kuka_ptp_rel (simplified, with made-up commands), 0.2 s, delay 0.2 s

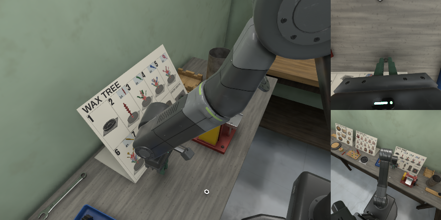R joints -17 48 91 0 41 12, 543 85 34, 0 0 -100, -10 100 0, 12. Torso joints 454. Camera 326 355 626, 42 -59 -69, -84 -54 -5

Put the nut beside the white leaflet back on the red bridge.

PTP_REL {A1 3.62, A2 -4.45, A3 0.72, A4 0.13, A5 3.73, A6 -24.95}
GRIP(6.7)
